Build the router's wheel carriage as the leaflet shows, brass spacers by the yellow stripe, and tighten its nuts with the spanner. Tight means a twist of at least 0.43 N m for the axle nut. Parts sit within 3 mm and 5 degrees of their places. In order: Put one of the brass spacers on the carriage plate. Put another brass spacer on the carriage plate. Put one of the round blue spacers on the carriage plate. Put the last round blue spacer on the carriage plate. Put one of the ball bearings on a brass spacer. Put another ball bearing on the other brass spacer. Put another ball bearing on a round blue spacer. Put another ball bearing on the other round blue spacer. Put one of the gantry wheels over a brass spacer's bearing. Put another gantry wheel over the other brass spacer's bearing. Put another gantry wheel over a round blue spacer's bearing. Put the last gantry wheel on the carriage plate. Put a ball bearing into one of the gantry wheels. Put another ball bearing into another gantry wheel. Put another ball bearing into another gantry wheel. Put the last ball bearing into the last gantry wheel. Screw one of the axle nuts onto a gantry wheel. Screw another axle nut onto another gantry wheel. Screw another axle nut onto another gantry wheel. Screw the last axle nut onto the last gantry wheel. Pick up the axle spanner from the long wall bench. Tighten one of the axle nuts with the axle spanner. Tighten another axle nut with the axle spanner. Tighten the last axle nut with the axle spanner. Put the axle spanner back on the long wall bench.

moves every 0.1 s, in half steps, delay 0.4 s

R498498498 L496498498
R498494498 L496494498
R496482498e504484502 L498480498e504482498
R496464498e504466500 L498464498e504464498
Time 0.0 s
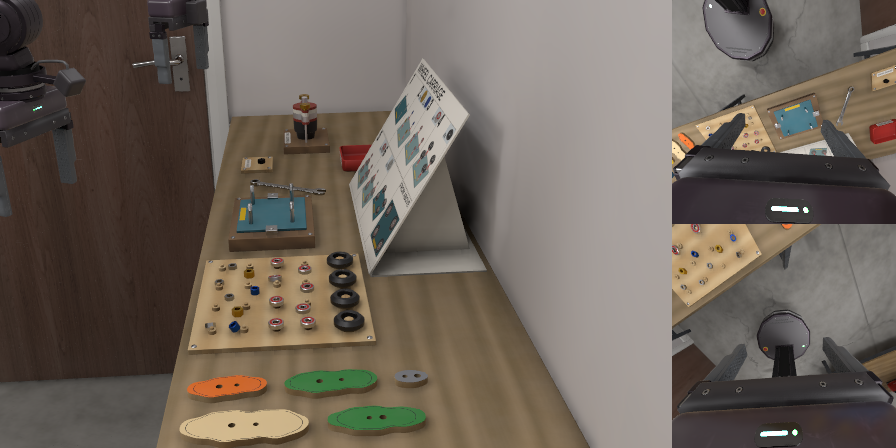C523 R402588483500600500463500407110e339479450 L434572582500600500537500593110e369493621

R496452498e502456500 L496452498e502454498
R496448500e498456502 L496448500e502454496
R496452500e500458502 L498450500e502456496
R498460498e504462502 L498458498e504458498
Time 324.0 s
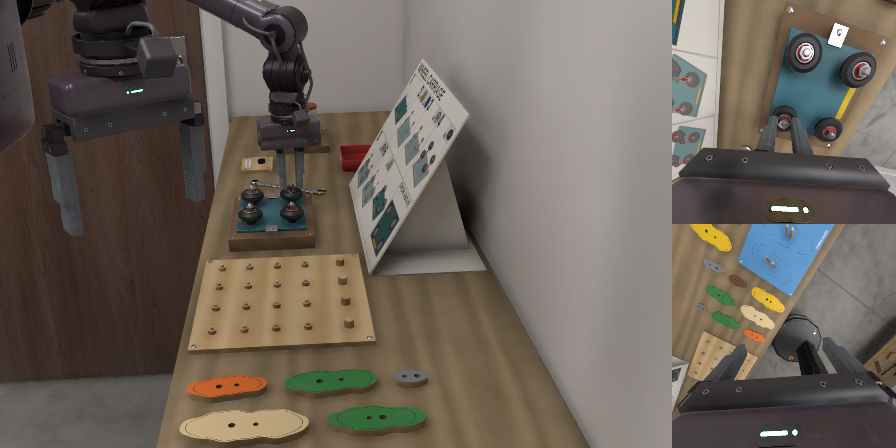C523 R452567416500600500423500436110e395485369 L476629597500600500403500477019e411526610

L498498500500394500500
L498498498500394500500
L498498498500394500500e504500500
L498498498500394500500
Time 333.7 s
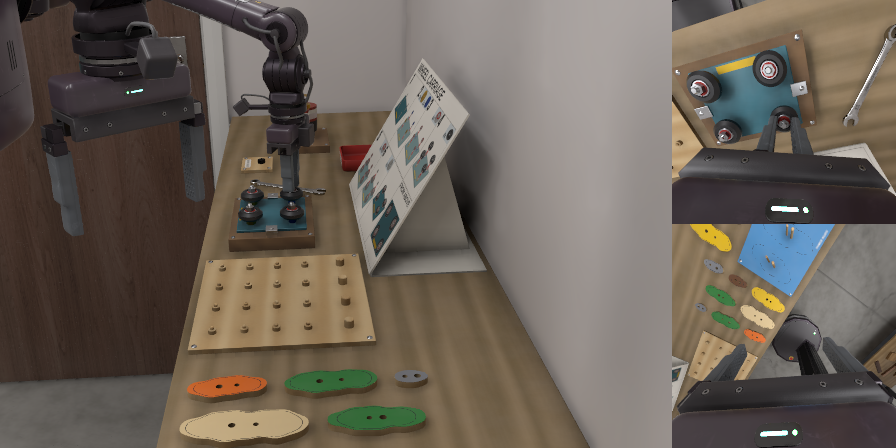C523 R452567416500600500423500436110e395485369 L476630597500600500528500596018e409531611

L498498498500590500500e508494497
L498498498500604500500
L498498498500606500500
L498498498500608500500
L498498498500608500500
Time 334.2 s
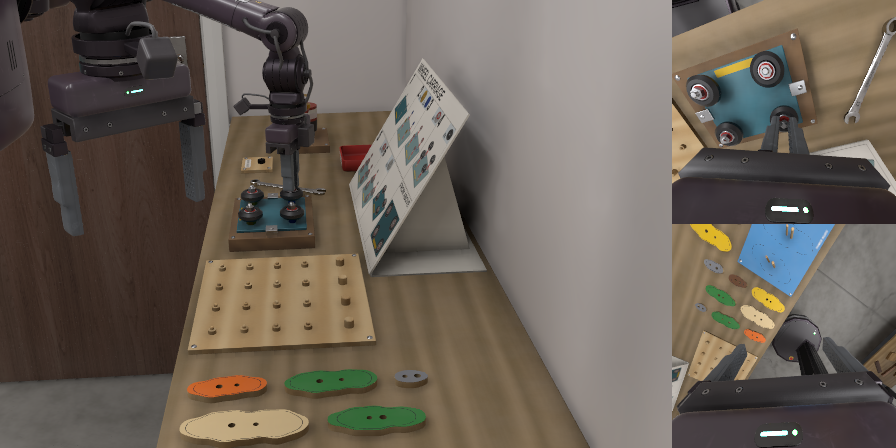C523 R452567416500600500423500436110e395485369 L476630597500600500541500591012e409531611

L498498498500608500500e508490499
L498498498500606498500
L498498498500606498500
L498498498500606500500
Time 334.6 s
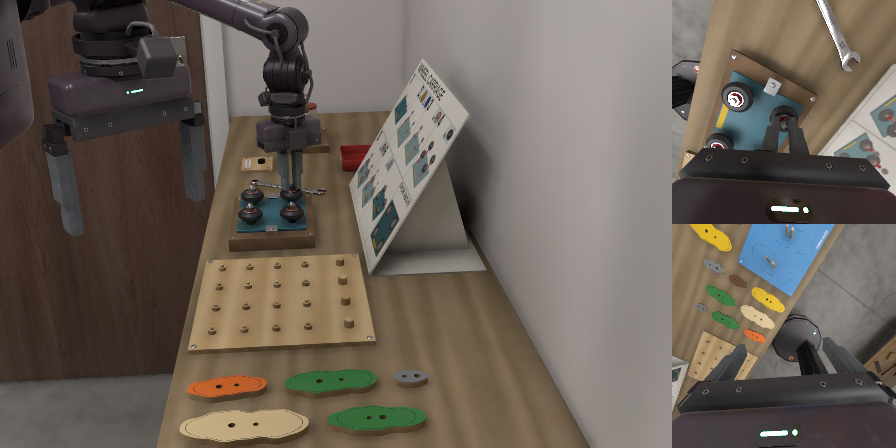C523 R452567416500600500423500436110e395485369 L476630597500600500594500534012e410530611

L498498498500606500500
L498498498500608500500
L498498498500608500500e510490497
L498498498500606498500
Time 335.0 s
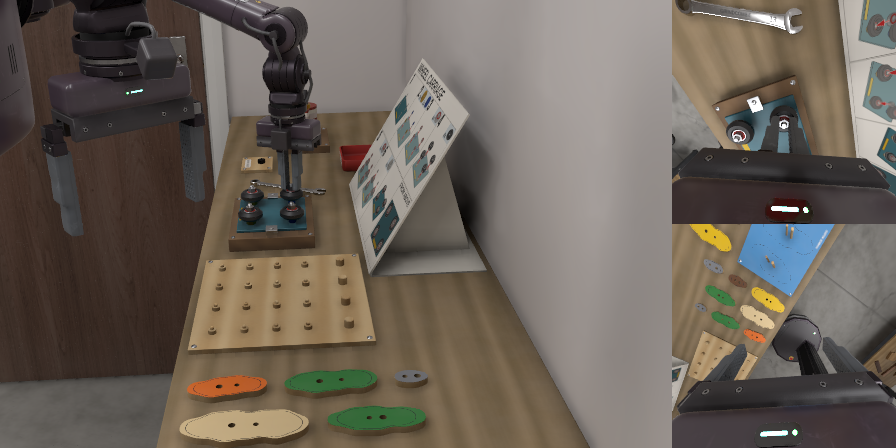C523 R452567416500600500423500436110e394486369 L476630597500600500589500455012e410529611

L498498498500606498500
L498498498500608500500
L498498498502608500500
L498498498500606500500
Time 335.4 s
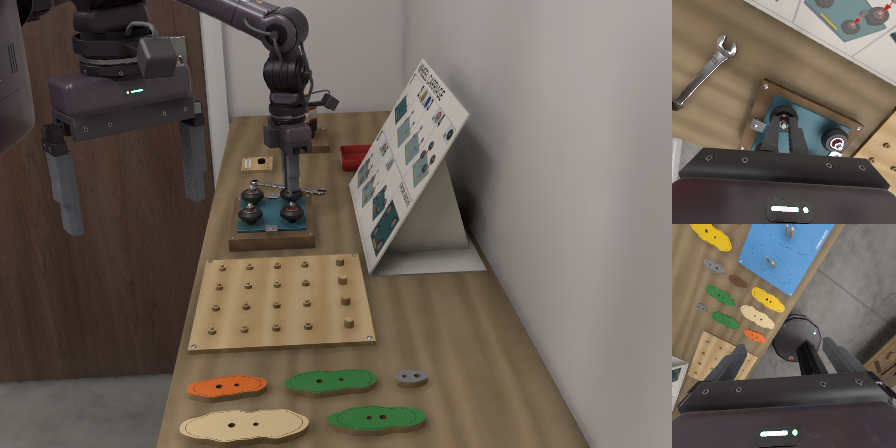C523 R452567416500600500423500436110e395486369 L476630597500600500529500404012e411528610

L498498498500606500500e508490497
L498498498500600500510
L498498498500562500507
L498498498500522500500
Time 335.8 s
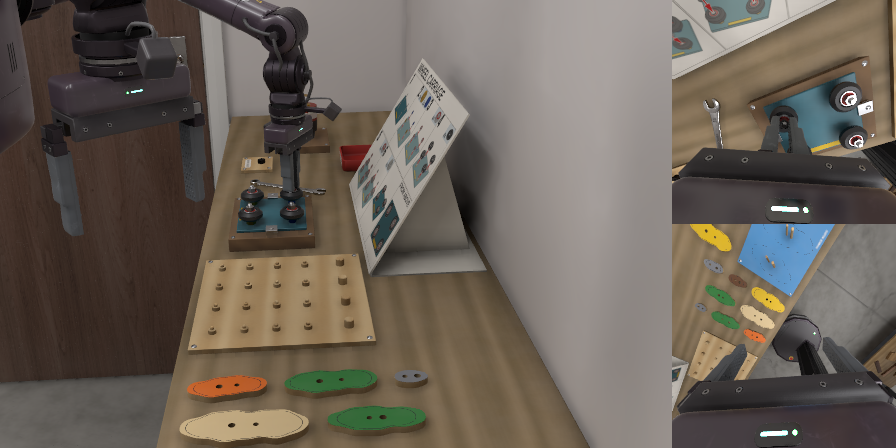C523 R452567416500600500423500436110e395486369 L476630597500600500450500413012e411527610

hold
hold
hold
hold
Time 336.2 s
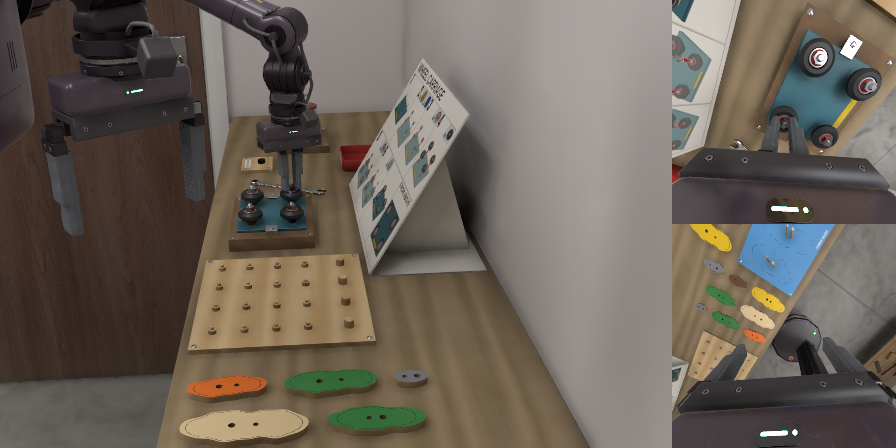C523 R452567416500600500423500436110e395485369 L476630597500600500407500462012e412526610

hold
L496480504500498500500
L495462514500492500500
L493464543500476498500
L489476573500458500505
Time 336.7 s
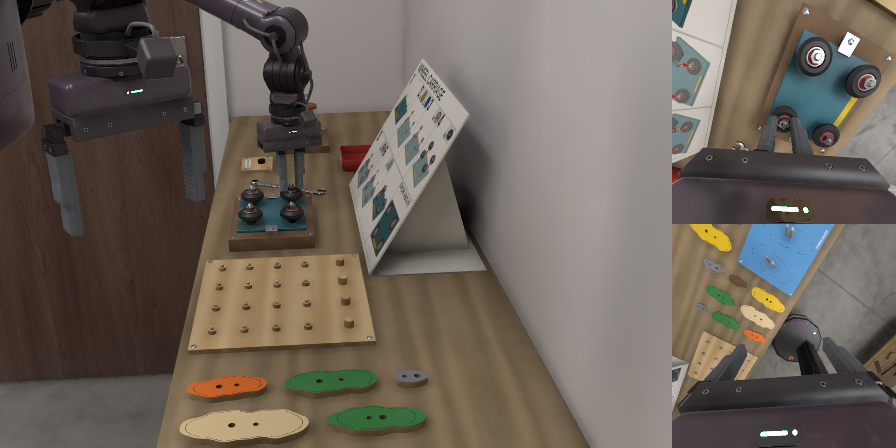C523 R452567416500600500423500436110e395485369 L476630597500600500407500464019e412526610

L487488599500446500500
L488498611500440500500
L488512609500438500500
L489526599502442500500
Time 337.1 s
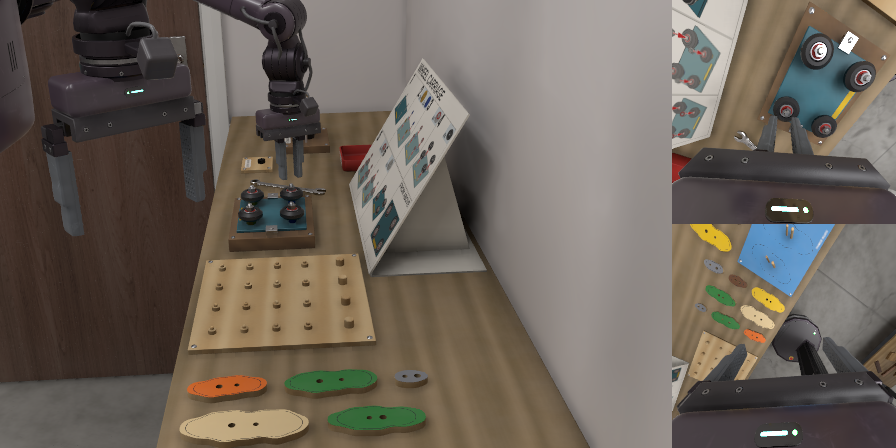C523 R452567416500600500423500436110e395485369 L476624602500600500410500456019e408525612

L491542569502454500500
L493552537502466500500
L495544514502480500500
L498528502
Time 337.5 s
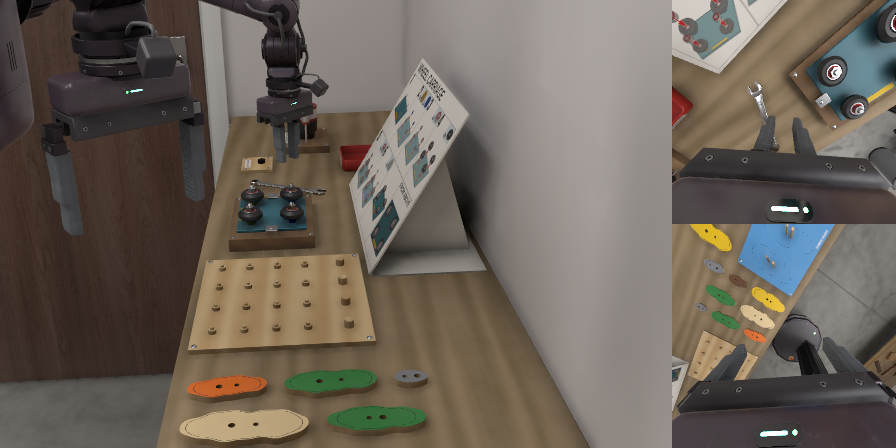C523 R452567416500600500423500436110e395485369 L473624625500600499438499422024e406527612

L498514498
hold
hold
hold
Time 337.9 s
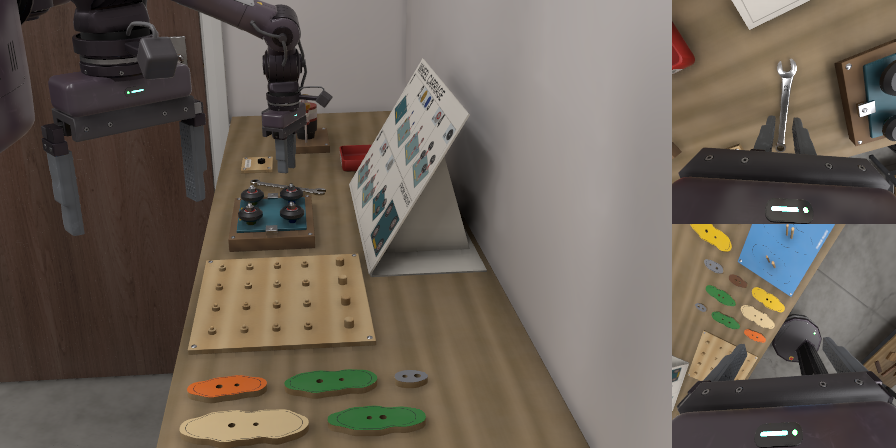C523 R452567416500600500423500436110e395485369 L472635636500600500461500408024e411530611

L498508498
L498518498
L498524498
L498524498
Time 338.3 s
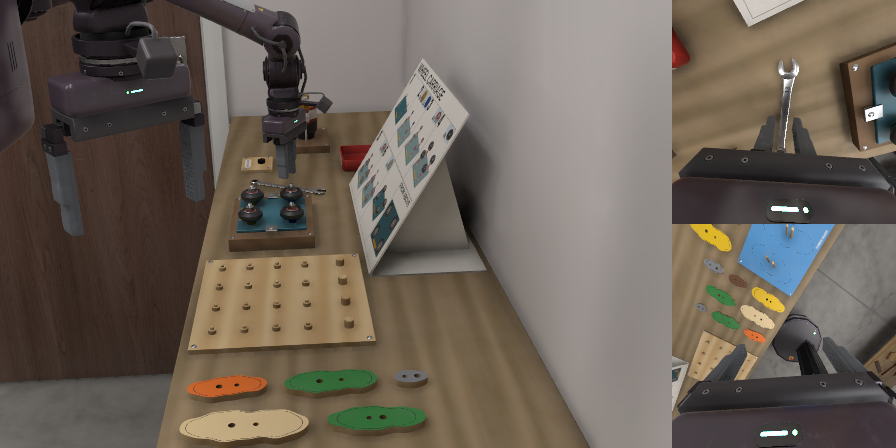C523 R452567416500600500423500436110e395485369 L472637636500600500461500408024e411530610

L498518498
L498512498
L498506498
hold
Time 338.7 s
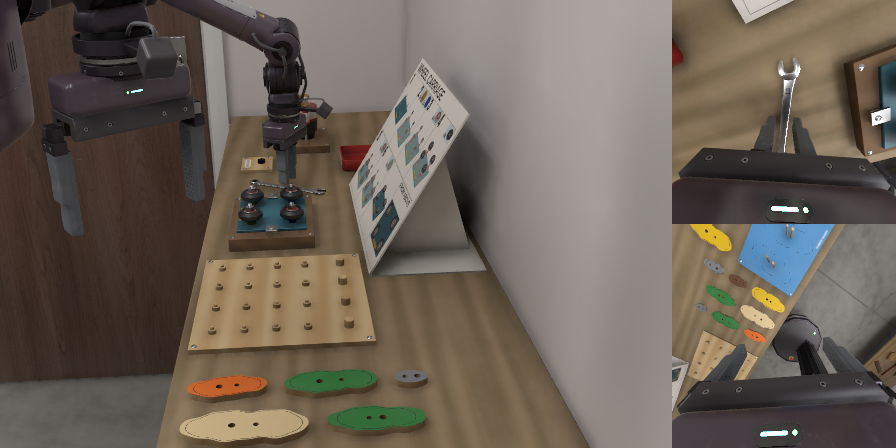C523 R452567416500600500423500436110e395485369 L472640636500600500461500408024e413532609

hold
L498496498500500500476
hold
hold
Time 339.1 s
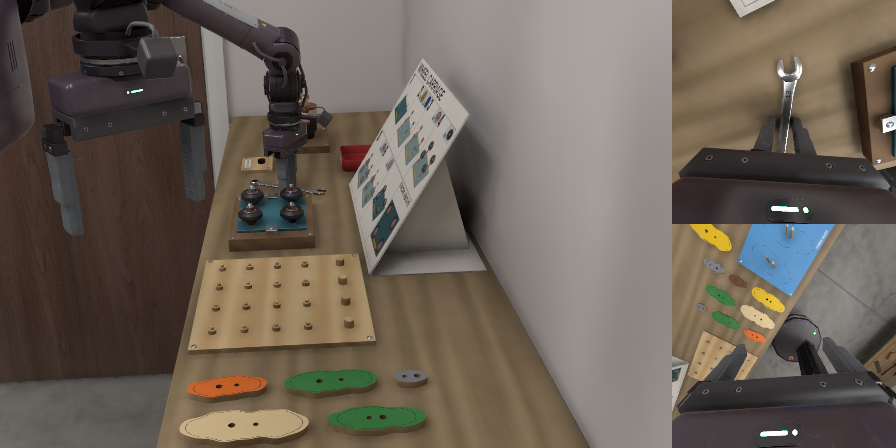C523 R452567416500600500423500436110e395485369 L472644636500600500461500408024e414533609

hold
hold
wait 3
L498470496
L498442496
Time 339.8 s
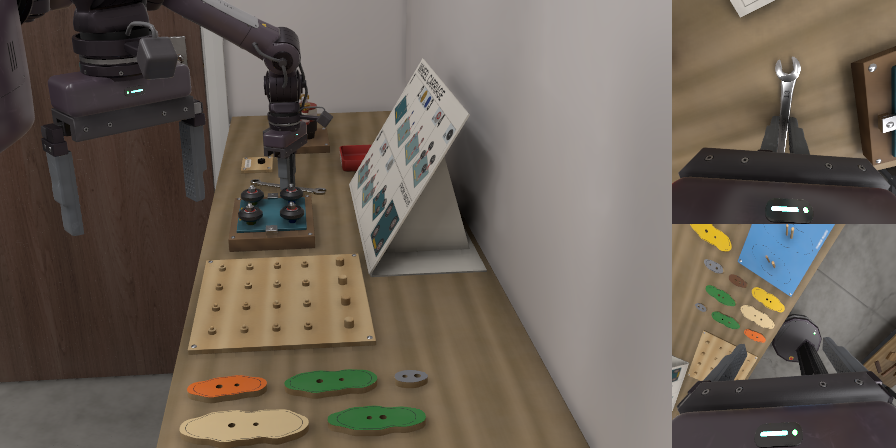C523 R452567416500600500423500436110e395485369 L472644636500600500461500408013e414533609

L496426498
L496424496
L497440482500492500500
L497460464500482500500
L495478432500466500500
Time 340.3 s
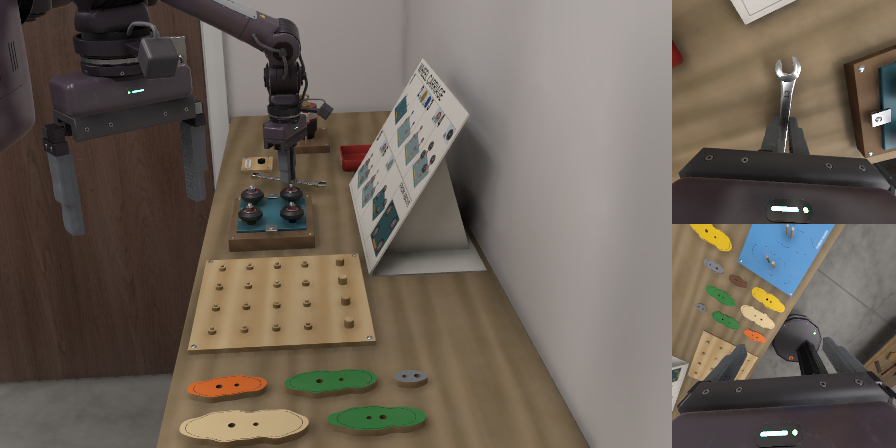C523 R452567416500600500423499436110e395485369 L472638636500600500461500408012e412531610

L495488404500452500500
L494492388500444500500
L494496384498440500500
L494498384498438500500
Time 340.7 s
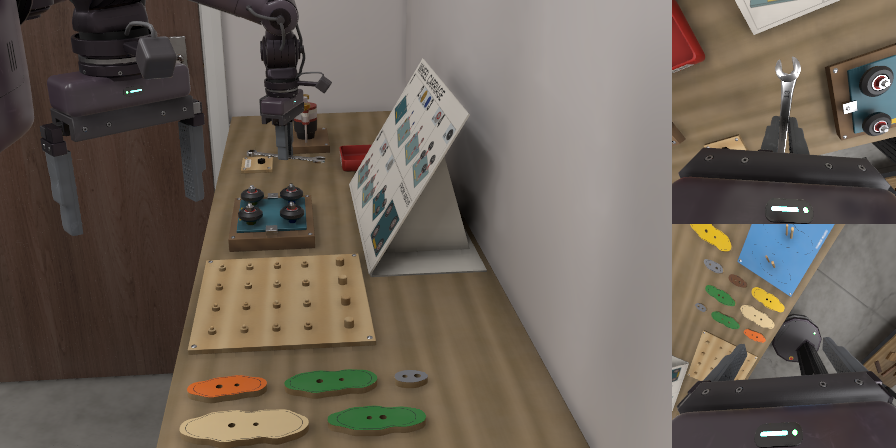C523 R452567416500600500423500436110e395485369 L472626632500600500467500405012e406528612

L494498382500438500500e522496494
L496498382500438500500e532496492
L494498384500438500500e539496487
L494498384498438500500e547498485
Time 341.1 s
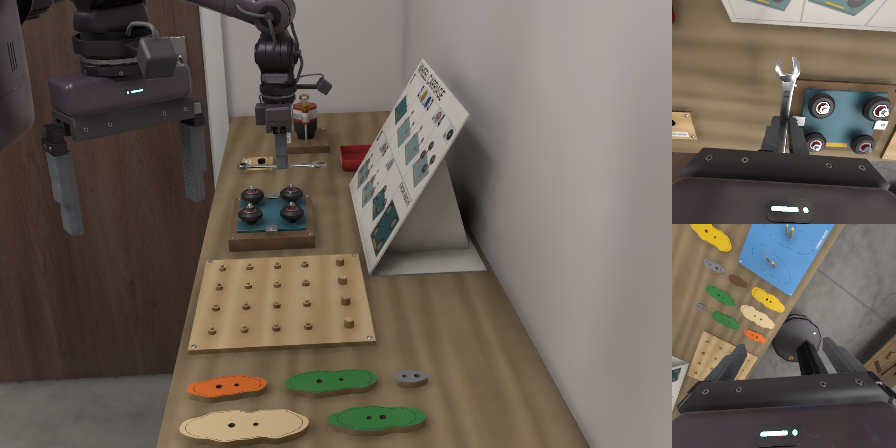C523 R452567416500600500423500436110e395485369 L471624609500600500507500400012e402528613

L494498384498438500500
L494502390500440500500
L495504398500446500500
L494510418500456500500
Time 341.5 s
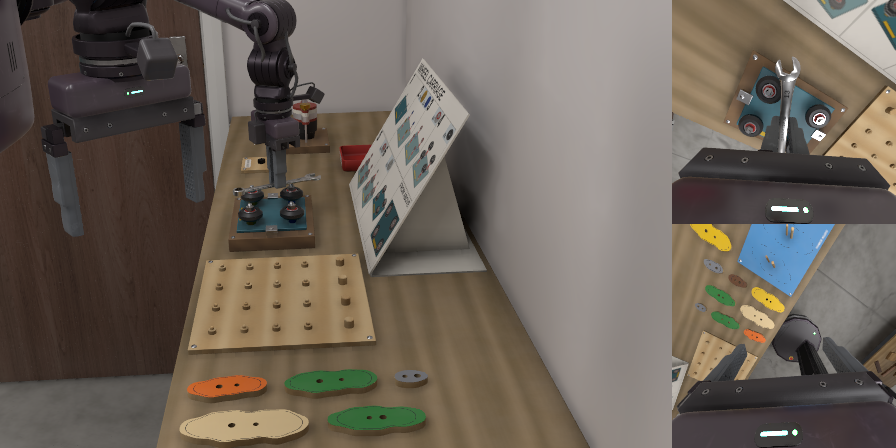C523 R452567416500600500423499436110e395485369 L470624584500600501551500414012e408527612

L496516440500468500500
L498518468498482498500
L497518490
L496512502
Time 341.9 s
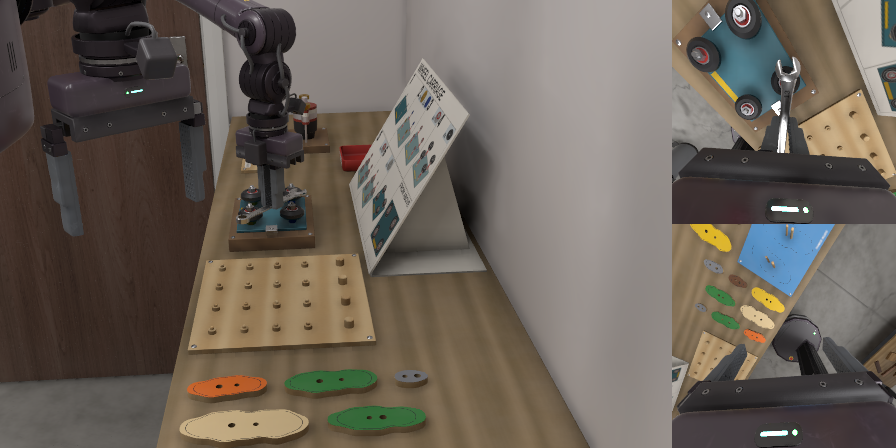C523 R452567416500600500423500436110e395485369 L470625560500600500583500444012e420528606

hold
hold
hold
L500498504
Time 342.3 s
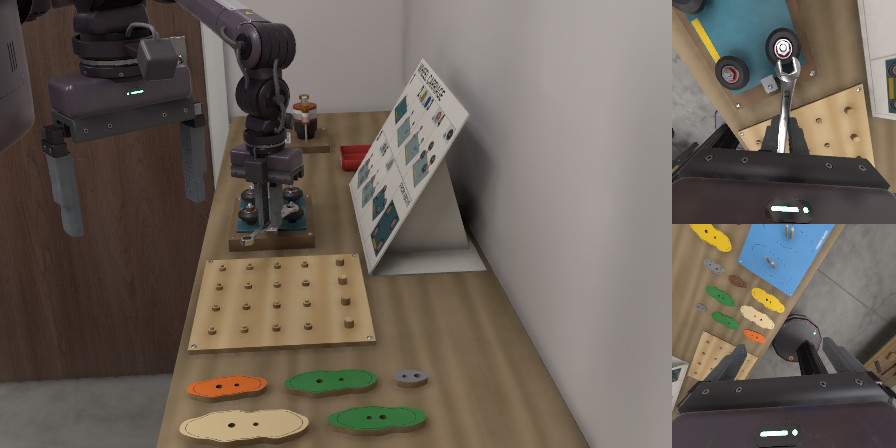C523 R452567415500600500423500436110e395485369 L469629551500600500591500458012e425531603

L501498508
L501498510
L501498512
L501498514502500500500
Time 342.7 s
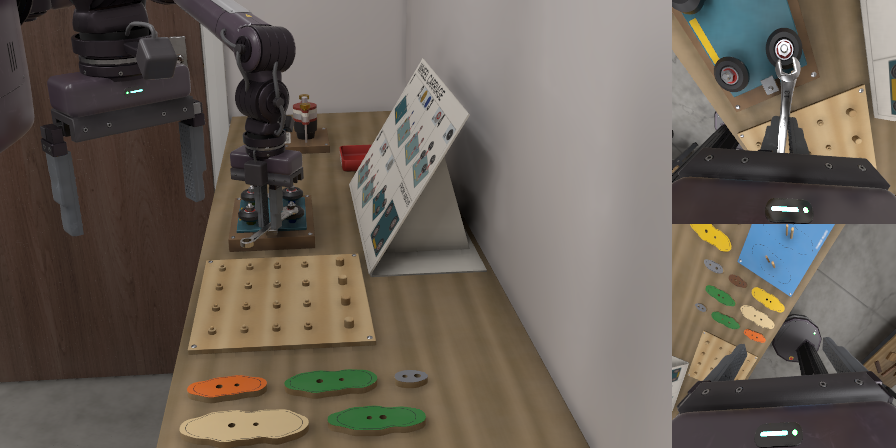C523 R452567416500600500423500436110e395485369 L469630552500600500591499458012e425531603

L501498518e502490500
L504498522
L503500518
hold
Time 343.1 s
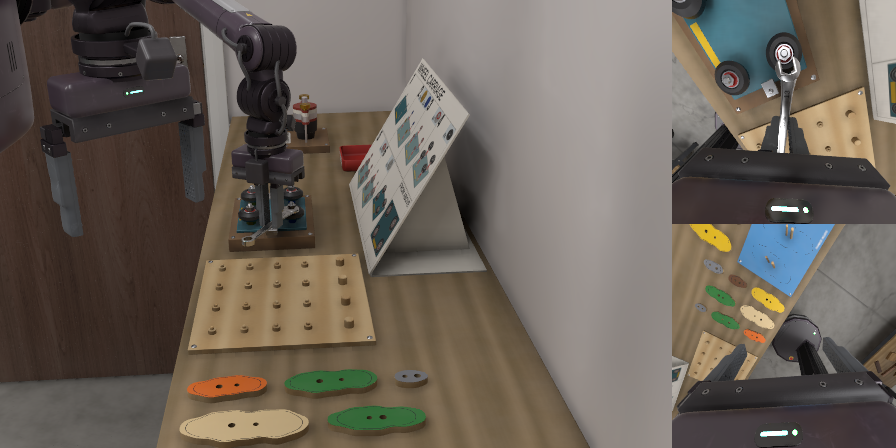C523 R452567415500600500423500436110e395485369 L470629553500600499591499457012e424531604

hold
hold
hold
L490498503500514500500
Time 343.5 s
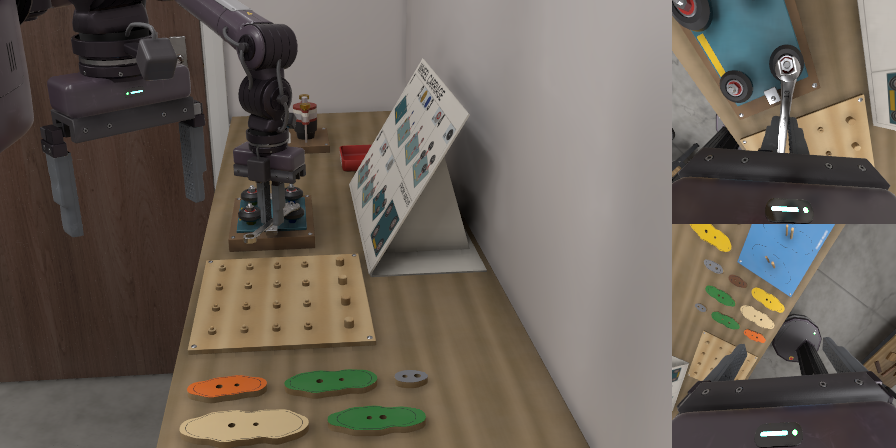C523 R452567416500600500423500436110e395485369 L470630556500600500591500458012e423530604

L480498507500528500500
L479498512500534500500
L479498512500534500500
L481498513500534500500
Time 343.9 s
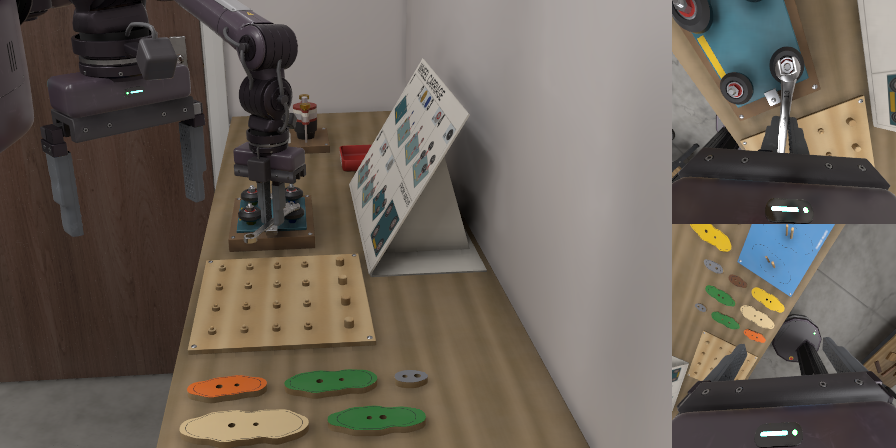C523 R452567416500600500423500436110e395485369 L470630556500600500591500458012e423530604

L481498515500534500500
L483498515500534500500
L483498517500534500500
L487498515500528500500
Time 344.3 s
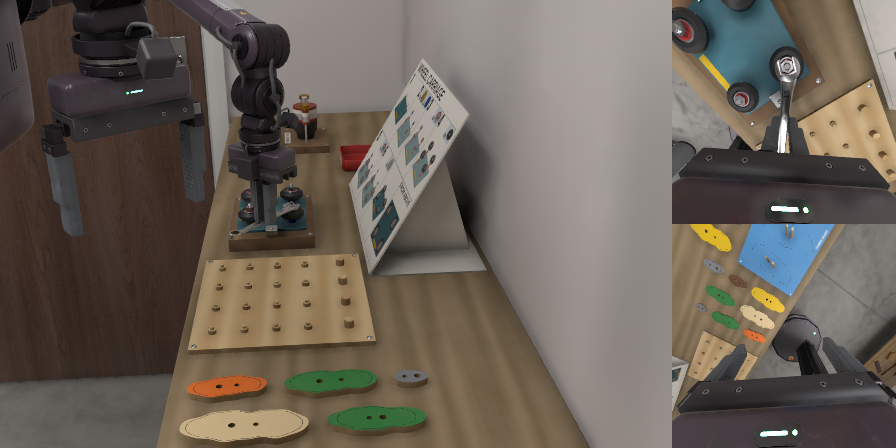C523 R452567416500600500423500436110e395485369 L466630558500600500579500439012e419529606

L491498511502520500500
hold
hold
L494498504502508500500
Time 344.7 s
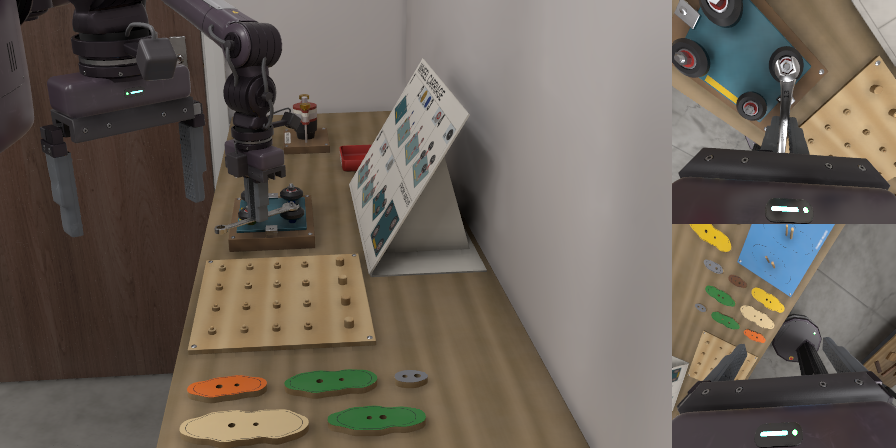C523 R452567415500600500423500436110e395485369 L463630561500600500562500422012e415529609

L494498506502510500500
hold
hold
hold
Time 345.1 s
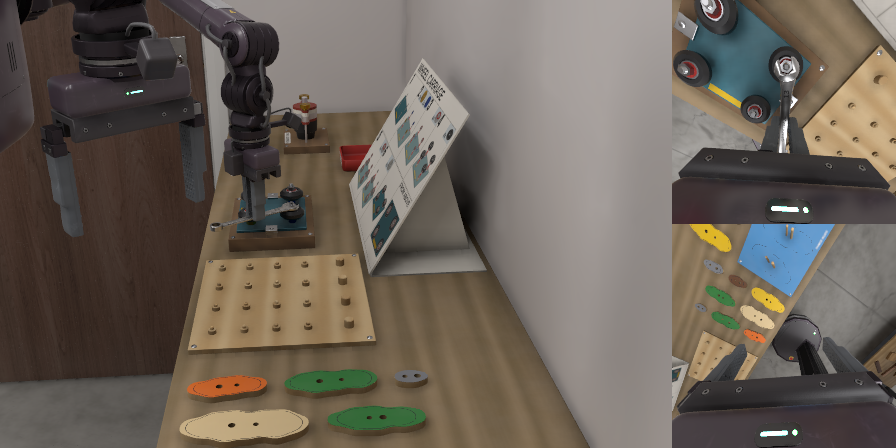C523 R452567415500600500423500436110e395485369 L462630562500600500556499417012e414529609

L498498500502496502500
L502496494502486502500
L495492484500488500500
L485486479
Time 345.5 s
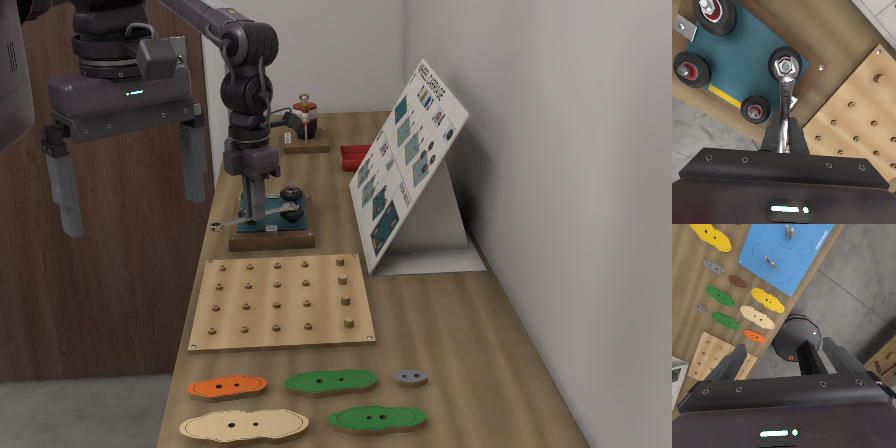C523 R452567415500600500423500436110e395485369 L462630562501600499555499417013e413529609

L475476484
L463472493500500500500
L439480494500502500500
L419494494500504500500
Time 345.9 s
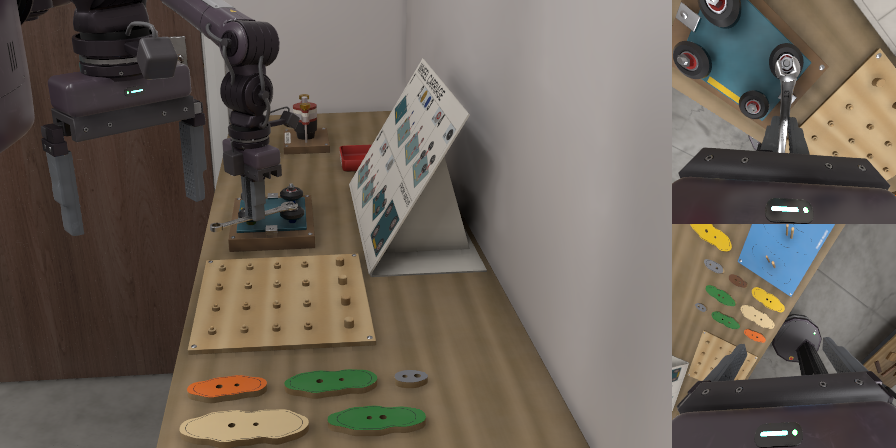C523 R452567416500600500423500436110e395485369 L462629560500600500561500421012e415529609

L423506493500504500500
L442514496500504500500
L468522498
L488524499
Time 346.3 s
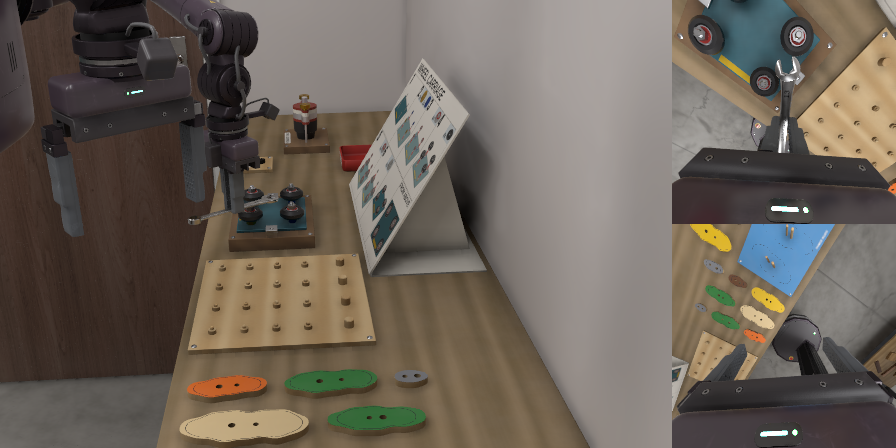C523 R452567416500600500423500436110e395485369 L452624558500600500560500420012e409529611

L498514498
L498504500
hold
hold
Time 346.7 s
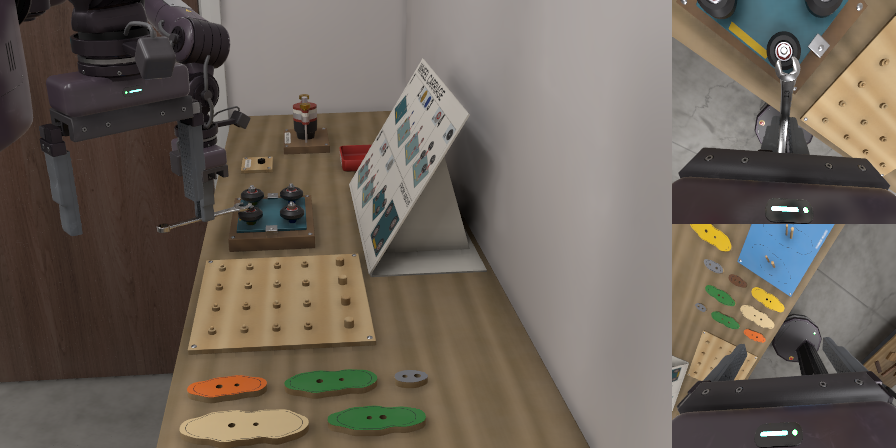C523 R451567416500600500423500436110e395485369 L441628558500600500558500419012e402530613

L500498502
L504498506
L507498508
L507498508
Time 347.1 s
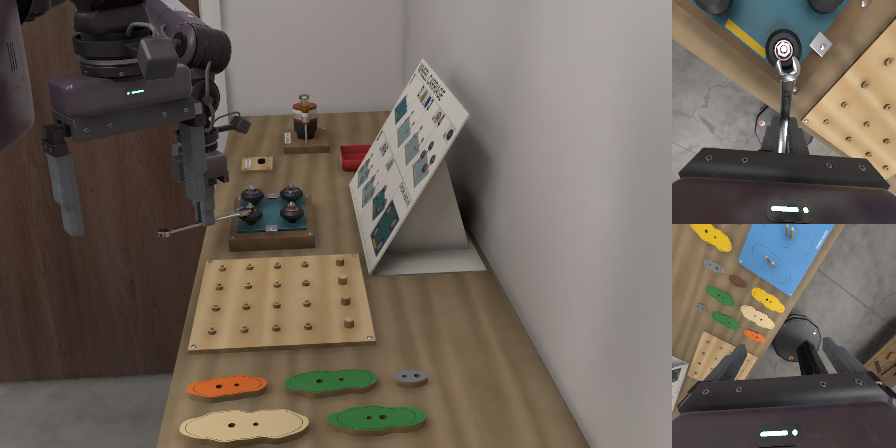C523 R452567416500600500423500436110e395485369 L441630558500600500558500419012e403530613

L509498507
L507498508
L507498508
L504498506
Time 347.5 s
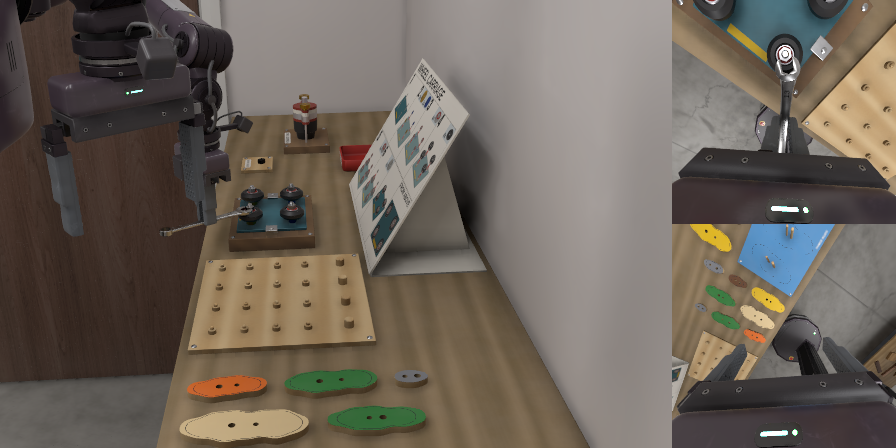C523 R452567416500600500423500436110e395485369 L442630559500600500558500419012e402530613

hold
hold
hold
L492498507500516500500
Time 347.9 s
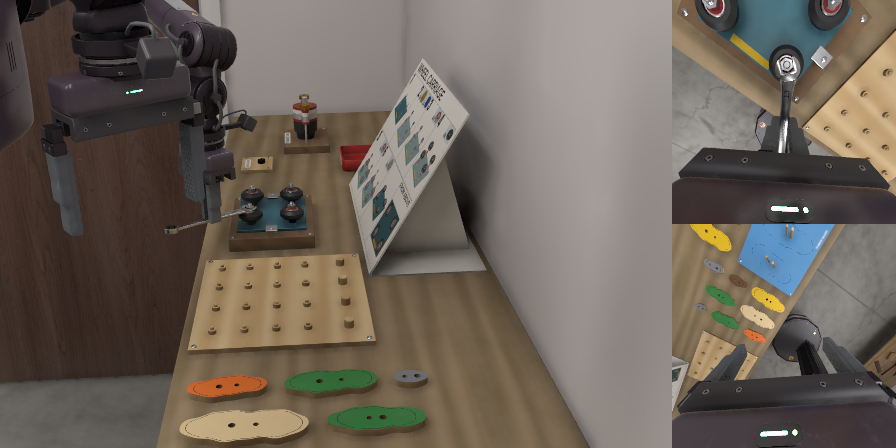C523 R452567416500600500423500436110e395485369 L444630561500600500558500419012e402530613

L487498515500530500500
L487498519500534500500
L489498521500534500500
L489498521502536500500
L491498521502536500500
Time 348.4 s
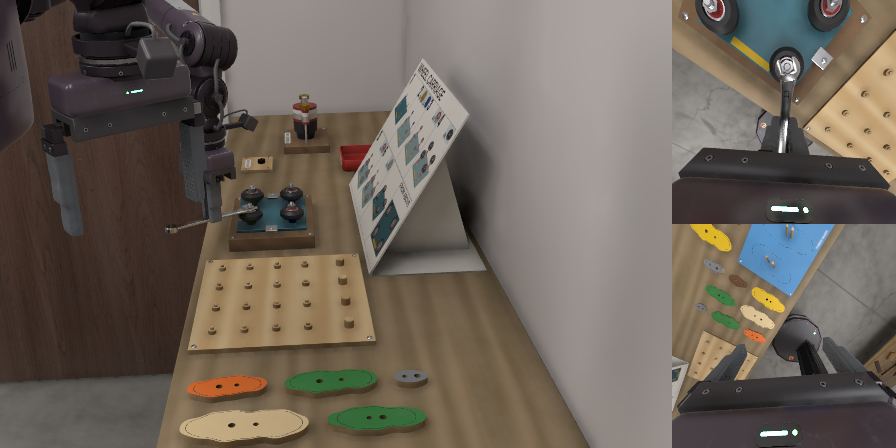C523 R452567416500600500423500436110e395485369 L443630562500600500555500416012e401530614

L494498523502536500500
L494498523502534498500
L495498518502528498500
L497498514502520500500
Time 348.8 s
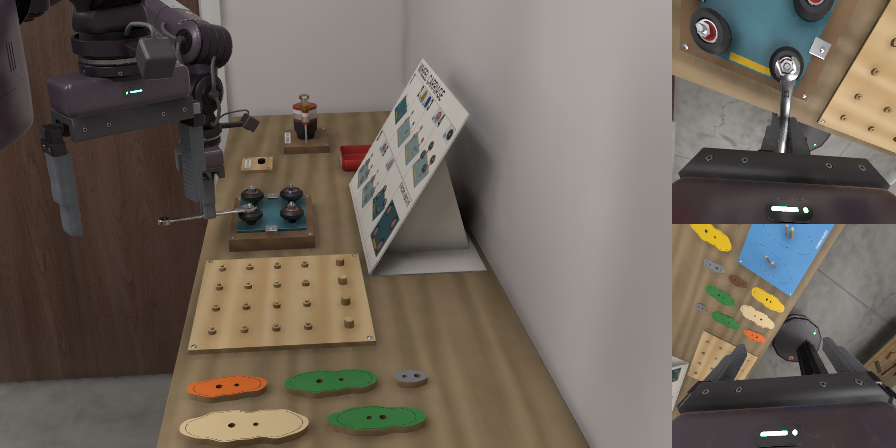C523 R452567416500600500423500436110e395485369 L441630566500600500532500405012e395530615

L499498508502512500500
hold
hold
hold
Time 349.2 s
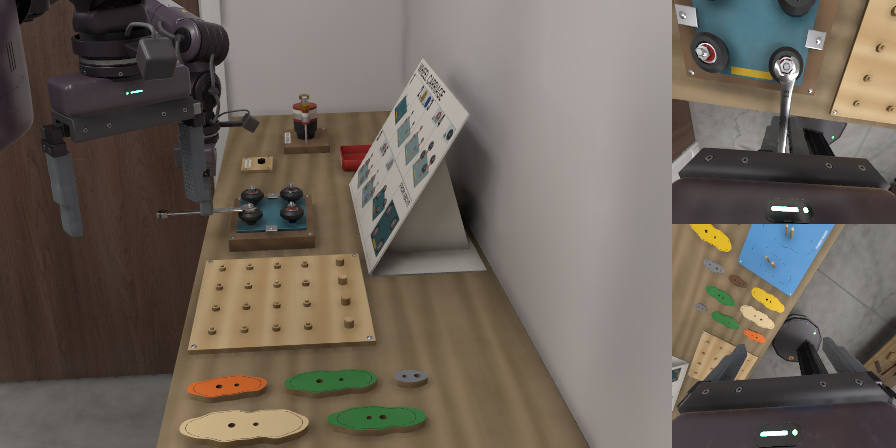C523 R452567416500600500423500436110e395485369 L440630570500600499510499400012e391529616

L500498498502496500500
L497498492502490500500
L489494489500490500500
L477488488
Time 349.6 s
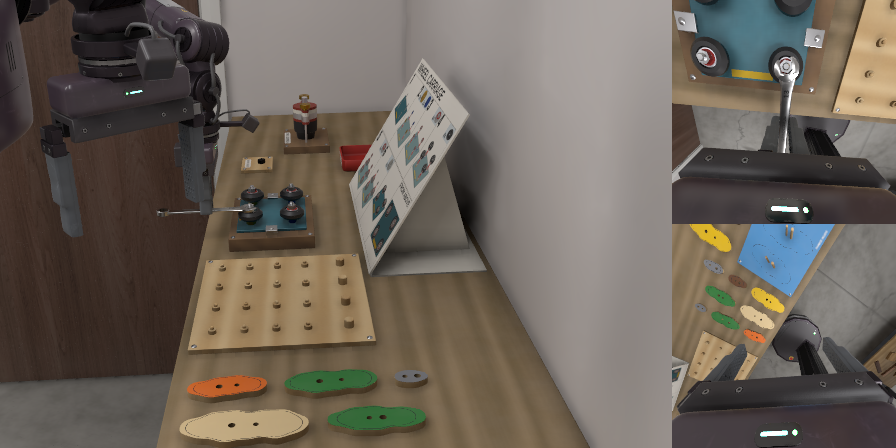C523 R452567415500600500423500436110e395485369 L440630570500600499507499400012e390529616

L480480497
L489474515
L493478543500502500500e454502499
L491486567e438506498
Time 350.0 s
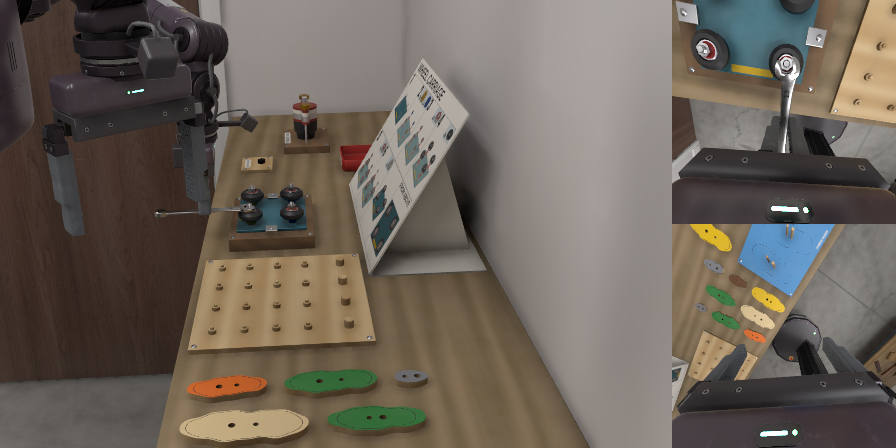C523 R452567416500600500423500436110e395485369 L439629569500600500512500401012e391529616

L489494577500502500500e438506498
L489502577e454502495
L490512561502502500500e472502496
L495516540
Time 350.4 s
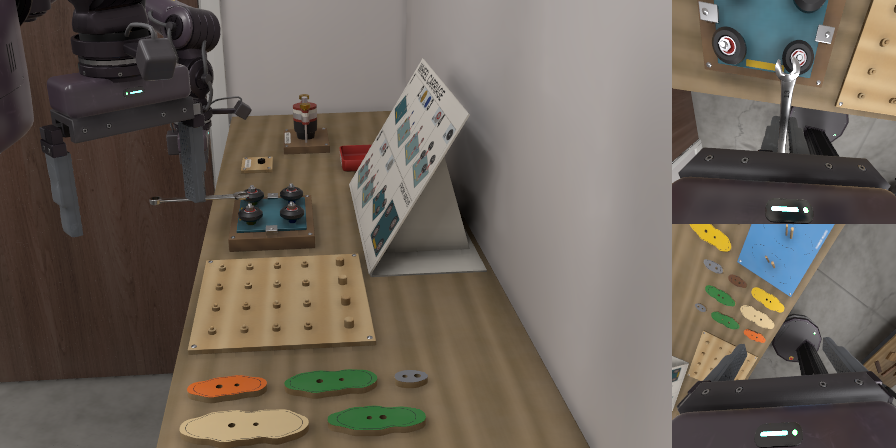C523 R452567416500600500423500436110e395486369 L437625575500600500512500401012e383529616

L497520520
L498520506
hold
hold
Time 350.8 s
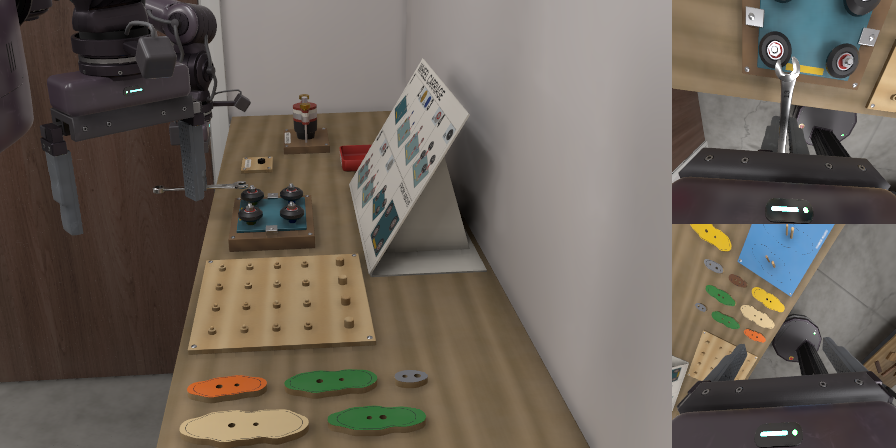C523 R452567416500600500423500436110e395485369 L435626590500600500510500401012e372530615

L496498496
hold
L498498498
hold
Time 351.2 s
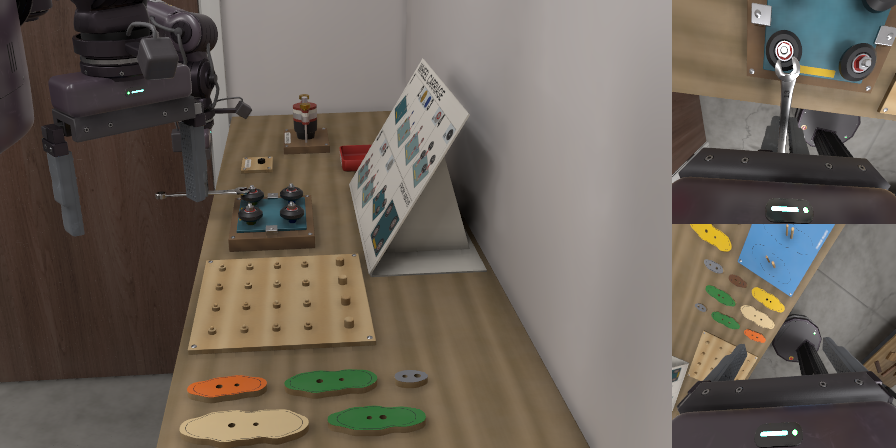C523 R452567416500600500423500436110e395485369 L435630592500600500510500401012e372530615

hold
L500498498
hold
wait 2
L502498502
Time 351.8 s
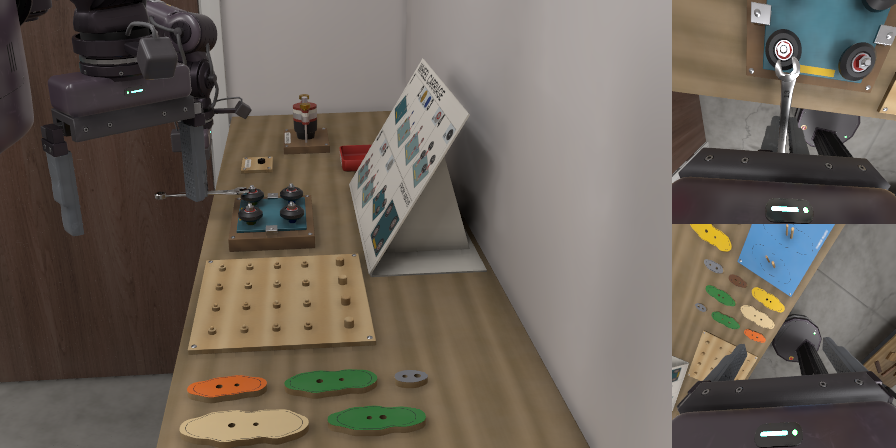C523 R452567416500600500423500436110e395485369 L435630592500600500510500401012e372530615

L506498502
L508498503
L510498503
L512498503
L510498501
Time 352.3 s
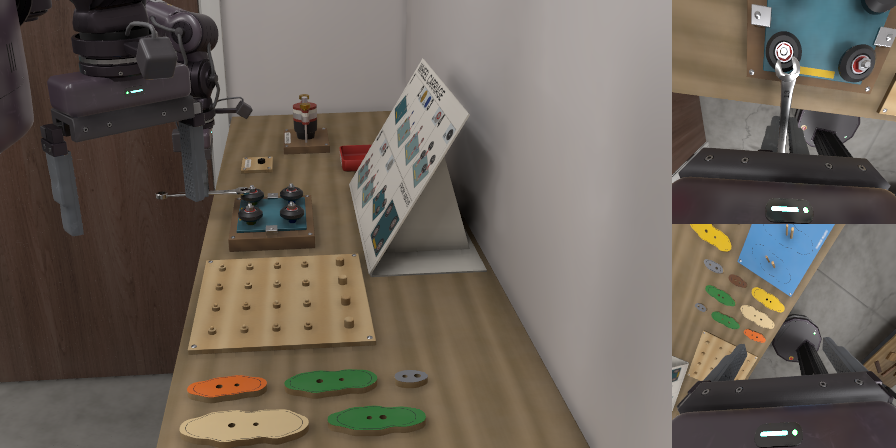C523 R452567416500600500423500436110e395485369 L436630592500600500510500401012e373530615

L508498501
L506498502
hold
hold
